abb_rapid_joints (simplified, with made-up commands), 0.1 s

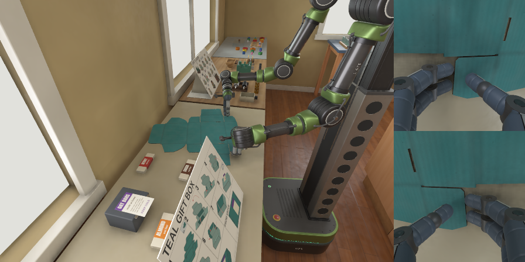R joints 13 11 71 59 -102 74, 505 -169 871, -3 37 -93, 8 -92 -37, 14, tips 0 -16 145, 12 15 146, -12 15 146. L joints 17 3 82 61 -97 79, 472 183 870, 3 -38 -93, 8 -92 38, 14, tips 0 16 145, 12 -16 146, -12 -16 146. Torso joints 755. Base. Camera 558 1026 1554, 10 -82 -57, -99 -10 -3
T_ROB_R: MoveAbsJ [12.6,11.5,70.6,59.2,-101.6,74.1], v10, fine, tool0;
T_ROB_R: g_MoveTo 14.4;
T_ROB_R: Set_thumb [0.0,-16.3,145.1];
T_ROB_R: Set_index [11.5,15.2,146.5];
T_ROB_R: Set_middle [-11.5,15.1,146.4];
T_ROB_L: MoveAbsJ [16.5,2.6,81.6,60.9,-97.2,79.4], v10, fine, tool0;
T_ROB_L: g_MoveTo 14.5;
T_ROB_L: Set_thumb [0.0,16.1,145.3];
T_ROB_L: Set_index [11.5,-15.5,146.2];
T_ROB_L: Set_middle [-11.5,-15.6,146.3];
Set_torso [755.3];
Set_base [0.0,0.0,0.0];

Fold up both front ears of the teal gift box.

T_ROB_R: MoveAbsJ [12.6,11.8,69.7,59.1,-101.4,73.8], v40, fine, tool0;
T_ROB_R: g_MoveTo 15.0;
T_ROB_R: Set_thumb [0.0,-16.6,145.2];
T_ROB_R: Set_index [11.5,15.9,146.8];
T_ROB_R: Set_middle [-11.5,15.9,146.8];
T_ROB_L: MoveAbsJ [16.4,2.9,80.8,60.8,-96.8,79.0], v40, fine, tool0;
T_ROB_L: g_MoveTo 15.0;
T_ROB_L: Set_thumb [0.0,16.8,146.0];
T_ROB_L: Set_index [11.5,-15.9,147.1];
T_ROB_L: Set_middle [-11.5,-15.9,147.1];
Set_base [-0.1,-0.1,0.0];
